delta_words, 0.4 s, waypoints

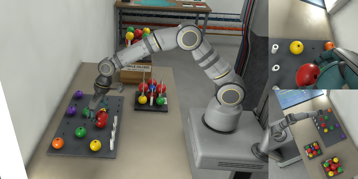R -108 632 805, 25 95 21, -76 33 -56, 45, tips 13 11 104, 18 68 106, 3 68 105. Base. Camera 747, 2 53 85, 100 -4 0

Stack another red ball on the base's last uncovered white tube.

R right 109 up 83 away 101 tipaway 1 cw 8 close 15t500516497i500490499m500492499 B500500500
